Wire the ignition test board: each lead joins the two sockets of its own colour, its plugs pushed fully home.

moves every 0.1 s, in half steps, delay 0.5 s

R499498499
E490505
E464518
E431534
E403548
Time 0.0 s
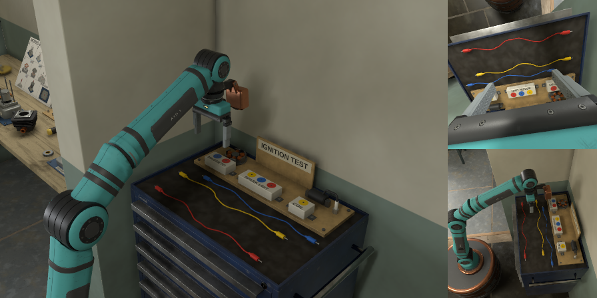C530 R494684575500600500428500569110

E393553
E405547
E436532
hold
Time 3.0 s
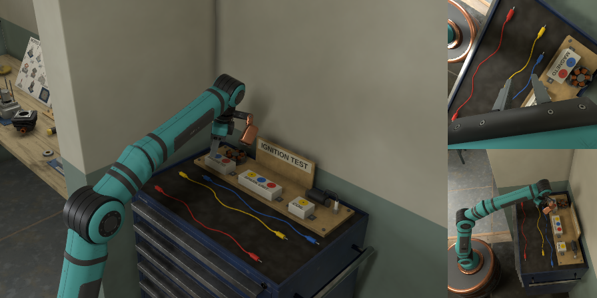C530 R494710599480597509506492599035

R496556531500546512500
R494550526501546512500
R492544521501542510500
R494534517502536510500
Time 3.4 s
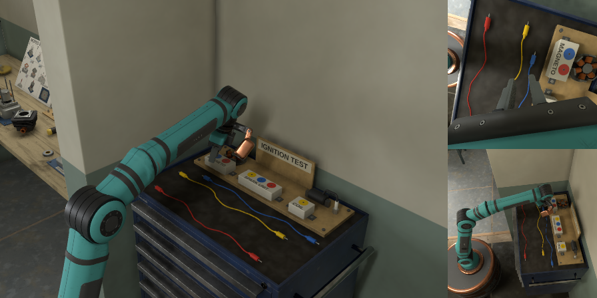C530 R494720605476596515533493594026

R496526510501528506500
R496516506500518504500
hold
hold
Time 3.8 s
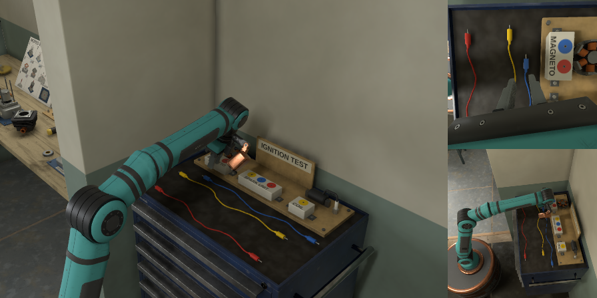C530 R494730611474594521556497582026

R499498498
hold
hold
hold
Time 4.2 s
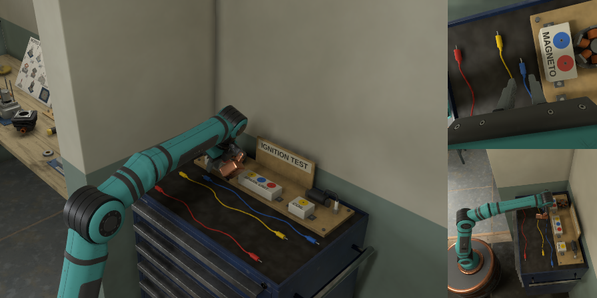C530 R493735613474593526570500571026

hold
R498494497
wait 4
R489516509
R480534521
R475550525
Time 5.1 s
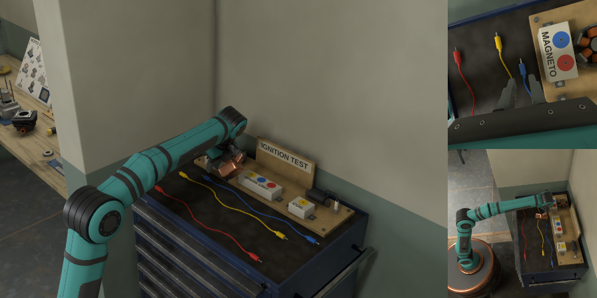C530 R493735614474593527571500570026

R479556521
R488552511
R495544503
R497528499
hold
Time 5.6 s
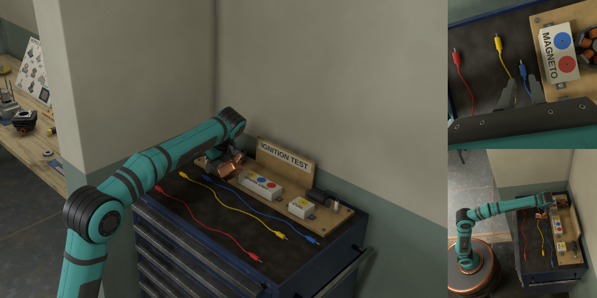C530 R492737615474593527571500570026

R499502498
hold
hold
R499498498
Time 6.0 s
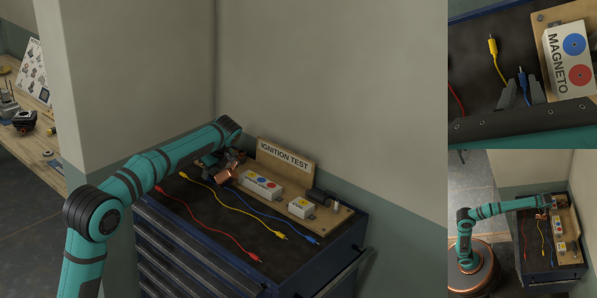C530 R489746618474593527571500570026

R499500498
R499502498
R500504500
R500504500
R499504498
R499504498
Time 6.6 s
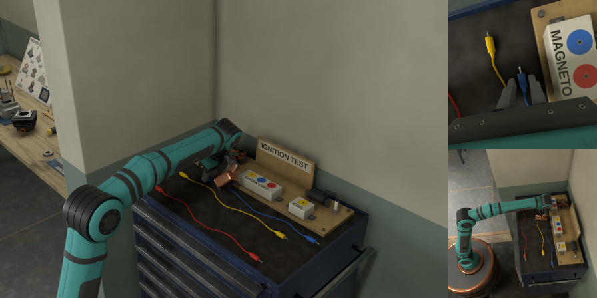C530 R489748618474593527571500570026

R499498498500500500474
hold
hold
hold
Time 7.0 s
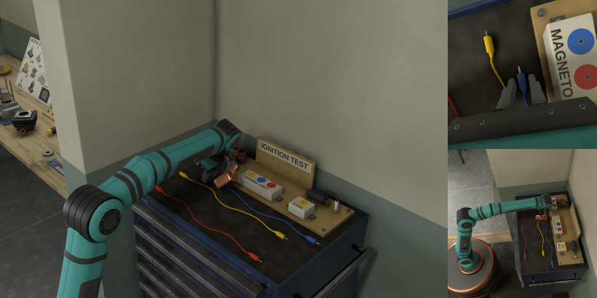C530 R489749618474593527571500570026

hold
hold
R499496498
R501490497501494493500
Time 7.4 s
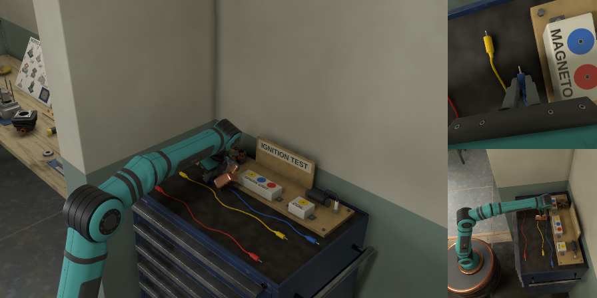C530 R489749618474593527571500570013

R501482497498488485500
R503470498496480472500
R504462500495476466500
R504458503495474462500
R505458504494472460500
R502458508494472458500
R505458509494472458500
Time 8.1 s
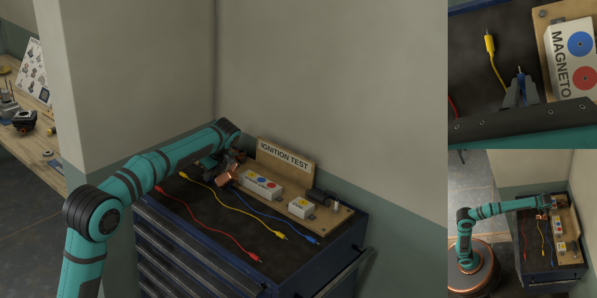C530 R489748618477594525568497573013

R502460513494470458500
R503460514496470460500
R501460517496470460500
R505462520494472459500
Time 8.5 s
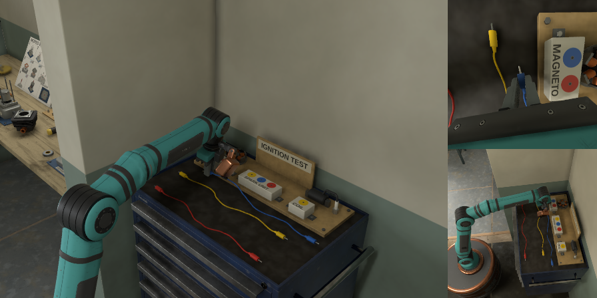C530 R490742618491597521557488581013

R504462520495472459500
R504464524494472459500
R503466525494470459500
R504466526495470459500
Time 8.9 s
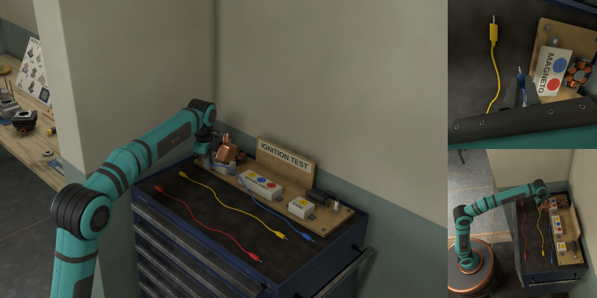C530 R491736621511598517539480590013

R505468526496470459500
R505468528495472460500
R507472529496472459500
R509474531495470460500
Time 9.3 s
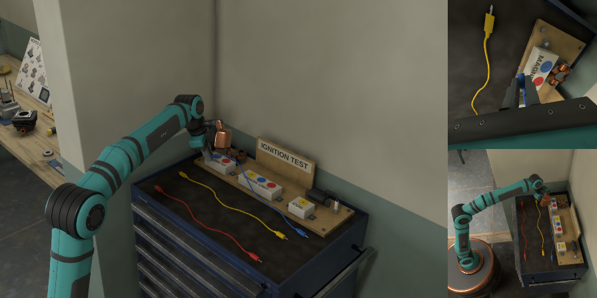C530 R491730625532593518516476596013

R512478530495470460500
R514480530496470458500
R517484531495470458500
R518486529496472458500
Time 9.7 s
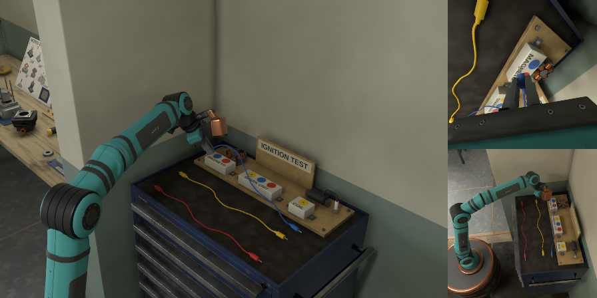C530 R492725630549585521495478597013

R521492527495472462500
R522494523496474464500
R521496517496478470500
R517498512497482476500
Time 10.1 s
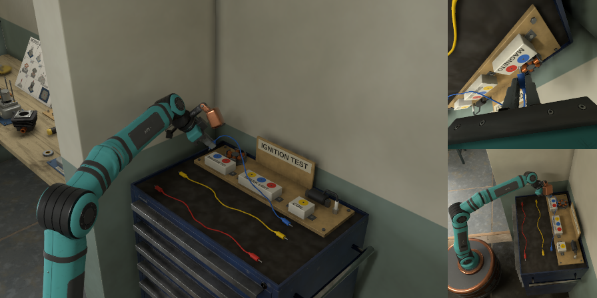C530 R494722635563572528474485596013

R511498505
R506496499499494492500
R502496498
hold
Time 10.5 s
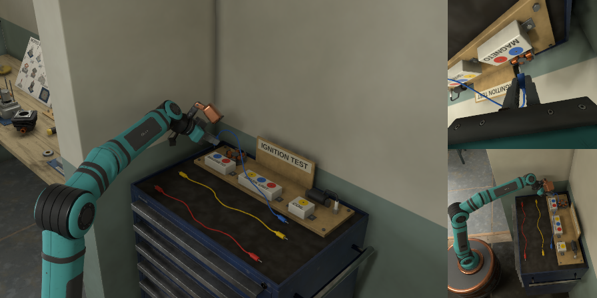C530 R498721640572559537458495591013

hold
R498512494505500492500
R497526492511500483500
R495538492514500477500
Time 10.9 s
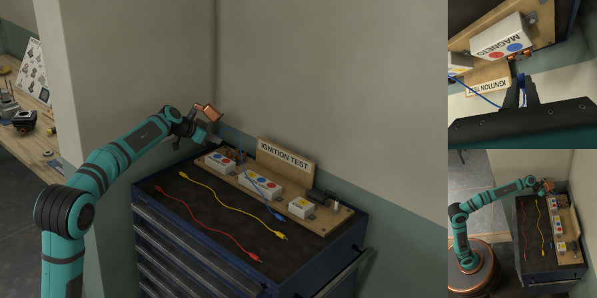C530 R499721641574554540452500588013

R494538495514500477500
R494534497510500481500
R496528496
R498520496
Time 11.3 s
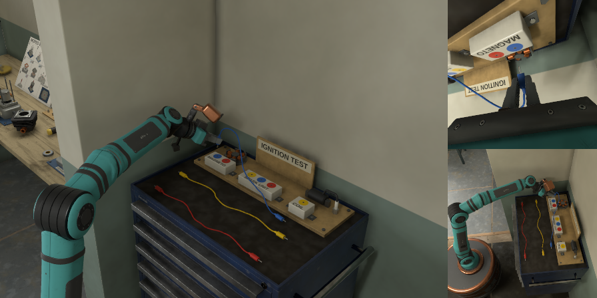C530 R499721641575552541452500588013

R500516496
R500518496
R500518498
R500522498
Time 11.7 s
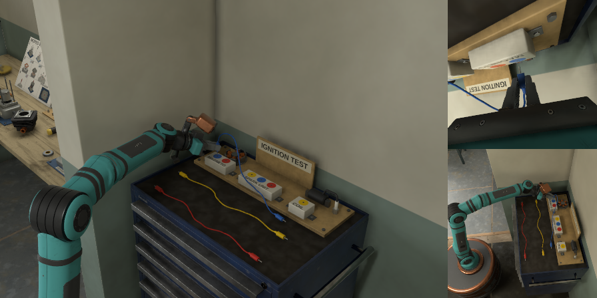C530 R498728641581539544452500588013

R500522498
R500520498
R500520498
hold
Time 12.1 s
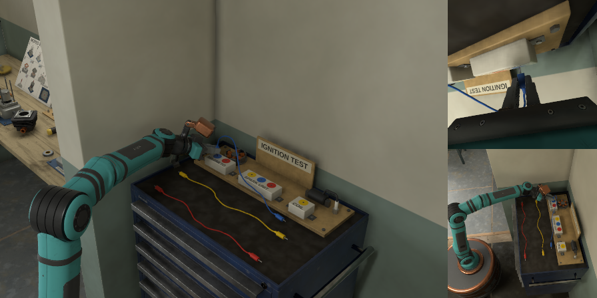C530 R498731640582536545452500588013

hold
R500506498
R500502498
R500500498
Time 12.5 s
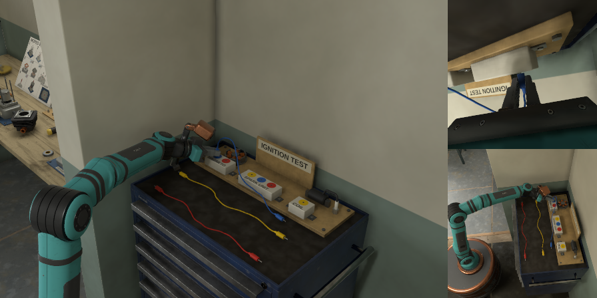C530 R498734640582536545452500588013

hold
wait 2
R500496496500500500500
hold
hold
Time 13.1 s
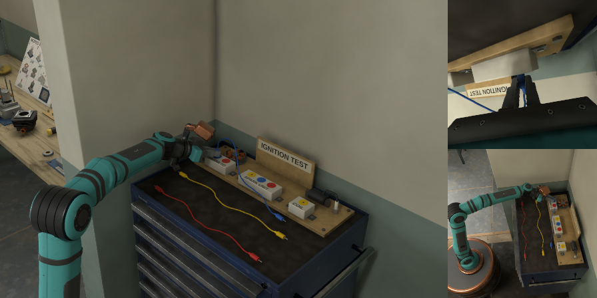C530 R498734640582537544452500588013

hold
R500496498500500500513
hold
hold
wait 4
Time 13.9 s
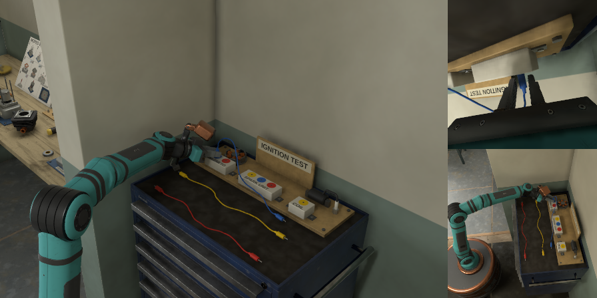C530 R498734641582537544452500588026

hold
R500498496500500502500
hold
R502496496
R502496496
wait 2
R485490490
R472482483498498500500
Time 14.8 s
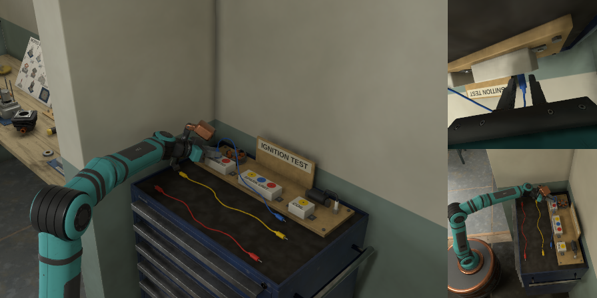C530 R498734640582537544452500588026

R467476476492492503500
R473474473483486506500
R487476467471480511500
R497476462465474513500
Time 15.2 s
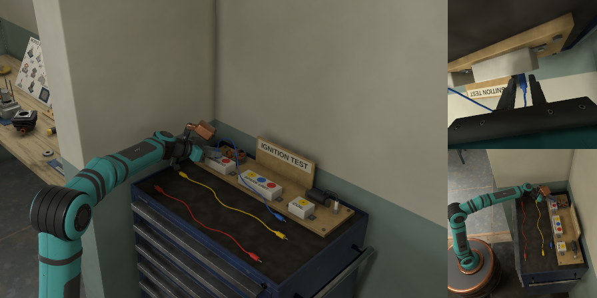C530 R499734640581538544452500588026

R510478453461472514500
R520478450460470514500
R530480445459470514500
R537486443459470514500
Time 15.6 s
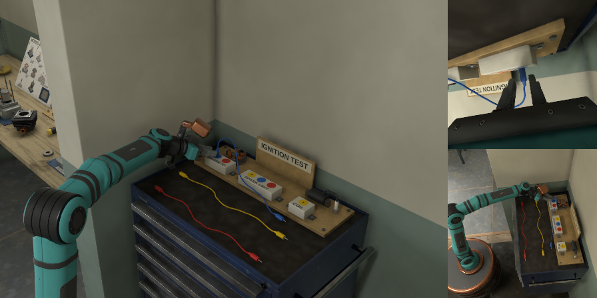C530 R494731638580540545449503586026

R543486442459470514500
R545488440460470514500
R548490439461470514500
R551492439459470513500
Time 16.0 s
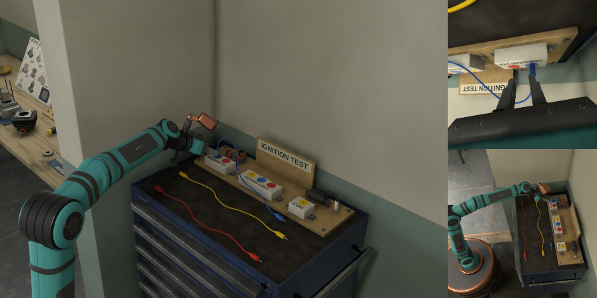C530 R496728630568557546436517575026

R555494439459470513500
R556494437458470514500
R558494437460470514500
R558496437459470513500
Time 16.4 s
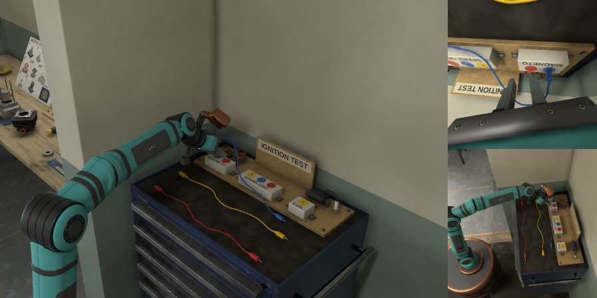C530 R502726621556572541423526558026

R559498437459472513500
R559498437459472513500
R559500436459472514500
R561500437460472515500
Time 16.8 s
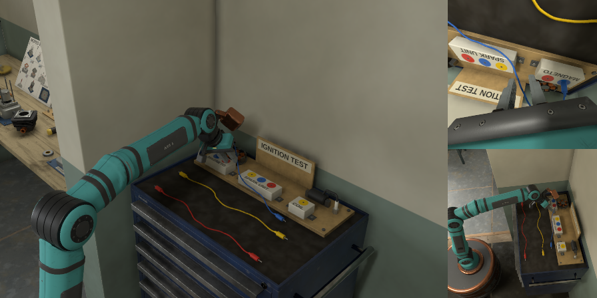C530 R511726612543584532413531537026

R560502439458472514500
R558502438458472513500
R557506440459470514500
R555506441460472513500
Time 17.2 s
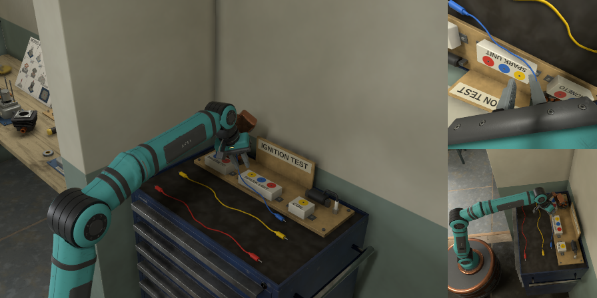C530 R521726602533593518406530515026

R552508444460472515500
R547512448458472513500
R541514453459472514500
R534516458462474512500
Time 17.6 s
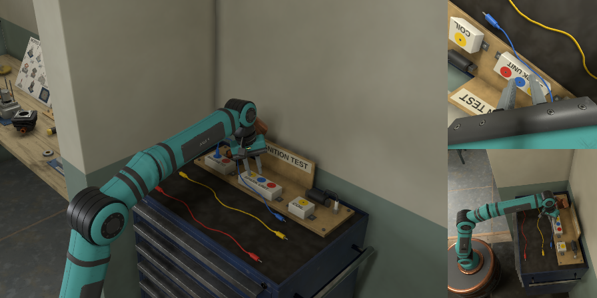C530 R531726592524597500403524493026

R524514468469478511500
R515514476476484508500
R505508486485490504500
hold
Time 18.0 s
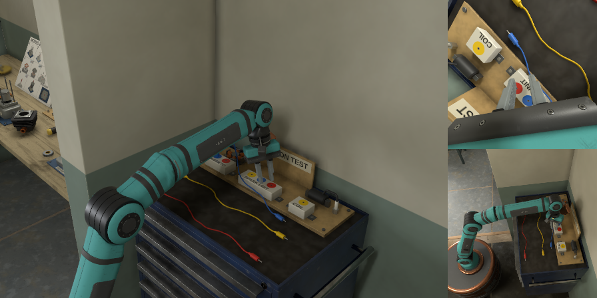C530 R539728583518597482404512473026

hold
hold
hold
hold
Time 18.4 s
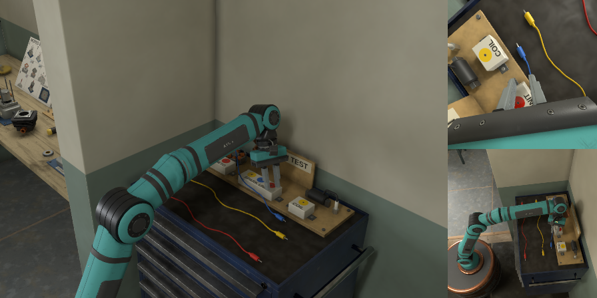C530 R543731578515593468408501461026

hold
R497498500
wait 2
E491491
E467467
E435435
E409409
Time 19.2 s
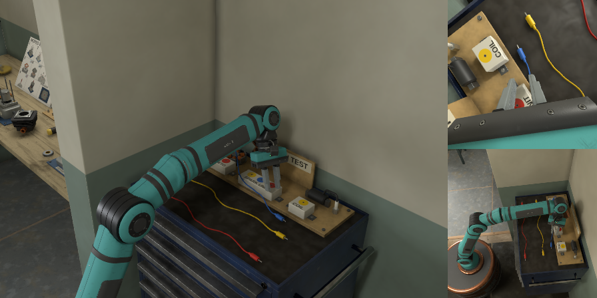C530 R543731578515593466409500460026

E401401
E416416
E447447
hold
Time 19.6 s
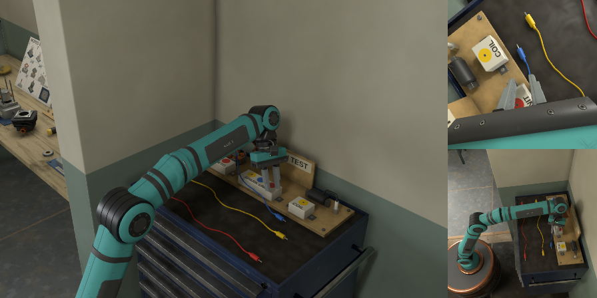C530 R543732578515593466408500460026

hold
hold
hold
hold
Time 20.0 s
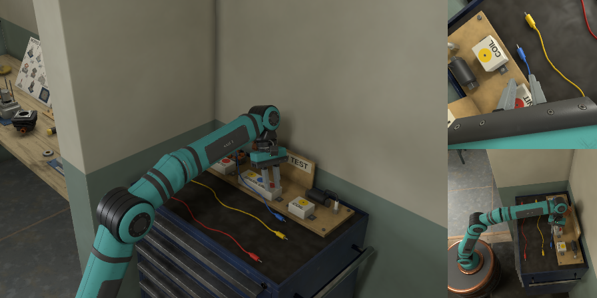C530 R543732578515593466408500460026

hold
R504506480500490500500
R510518462500478500500
R516530441500466500500
R518538433500460500500
R519544437500456500500
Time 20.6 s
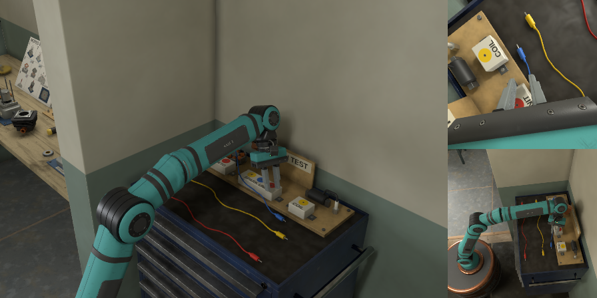C530 R543732578515593466408500460026

R516548444500456500500
R512548460500462500500
R507544474502472500500
R502540488502482500500
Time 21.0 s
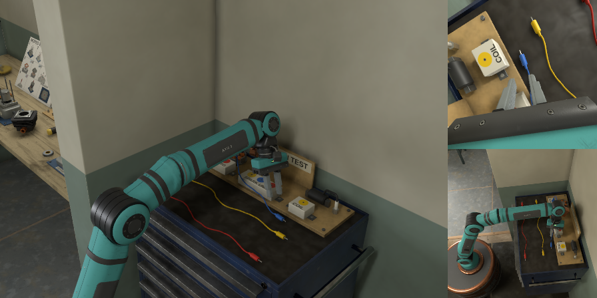C530 R545735572519593468414500449026

R499532494
R500522496
R498516498
hold
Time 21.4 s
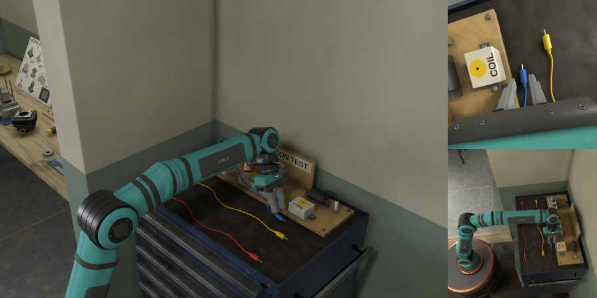C530 R548743564526593473428500430026

hold
R498500500498500500475
hold
hold
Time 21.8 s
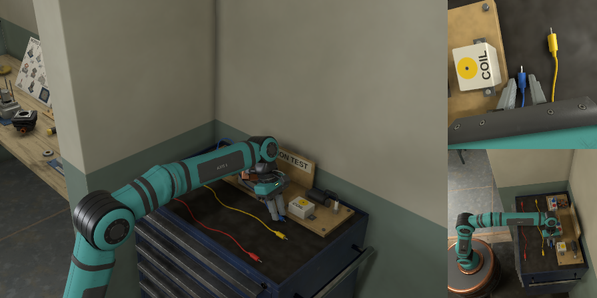C530 R548748563527593475432500426026

hold
hold
hold
R498492500506506500500
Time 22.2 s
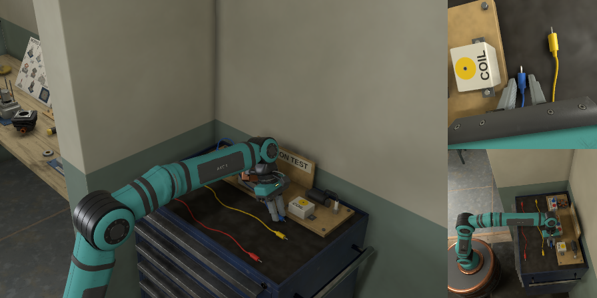C530 R548749563527593475432500426015

R496482504516512501500
R494470508526520504500
R491458511535524507500
R488456518539528507500
R484454522540528508500
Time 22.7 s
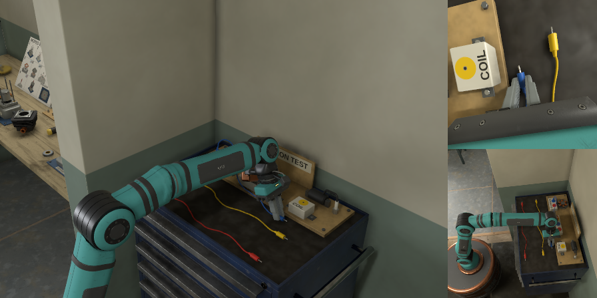C530 R548749563527593475432500426013

R483454526540528507500
R480454529541528508500
R479458534540528508500
R479460536541528509500
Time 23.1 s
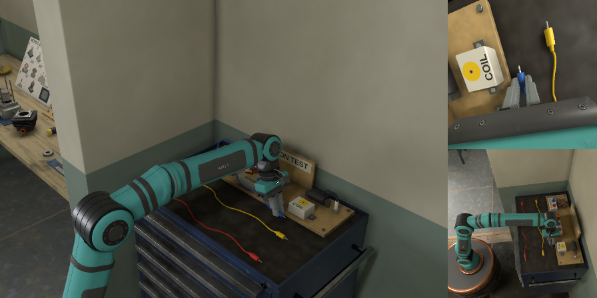C530 R548745564523596486425508435013

R479462539541528508500
R479462539542528507500
R477464539542530507500
R477466541541530506500
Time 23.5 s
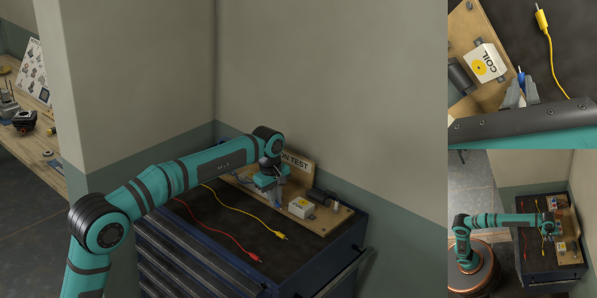C530 R545738569518598504415518451013

R479468542540528508500
R480468546541528506500
R480470547540528508500
R480472548541528506500
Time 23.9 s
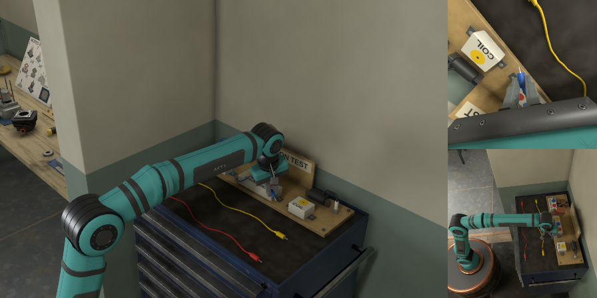C530 R542733574516596521408522467013

R481472547541528507500
R484474546542528507500
R487478547541528507500
R491482546540528507500
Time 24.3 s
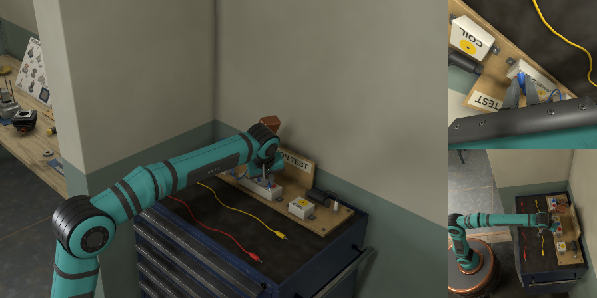C530 R539727582517589542403523490013

R493484546542528507500
R496486545542530507500
R498490543539528507500
R503494537535526507500
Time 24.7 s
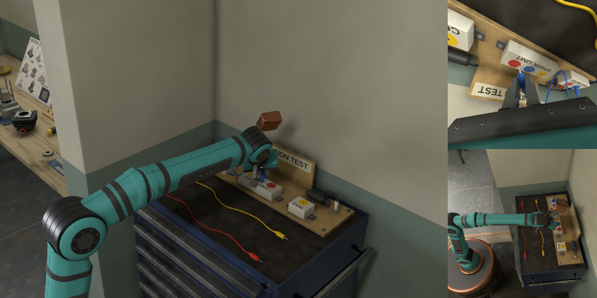C530 R537724589521580556402520508013

R506498531530522504500
R505498523524516505500
R503498512516510503500
hold
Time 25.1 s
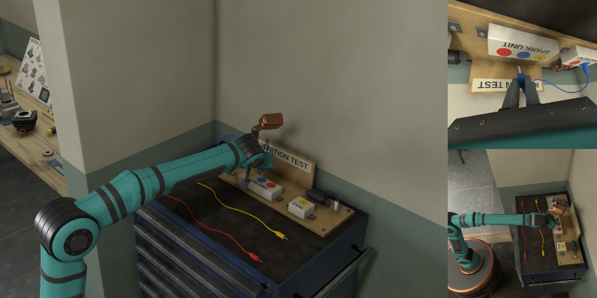C530 R536721598529565570405510530013

hold
hold
R498498500
hold
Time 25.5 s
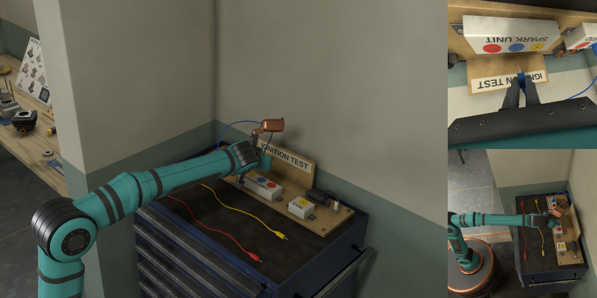C530 R537721602535555576409502541013

hold
hold
R496512498508500494500
R494526496516500491500
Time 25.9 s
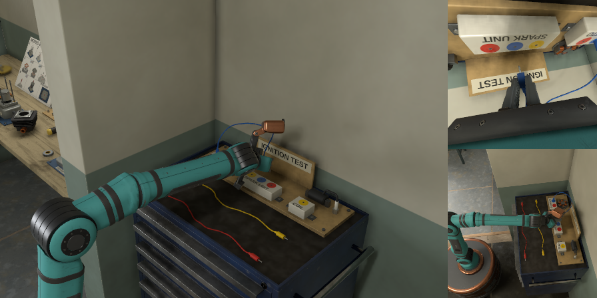C530 R537721603536552577410499543013

R494538492525500487500
R496538490525500487500
R498534492518502491500
R500528494
R498522496
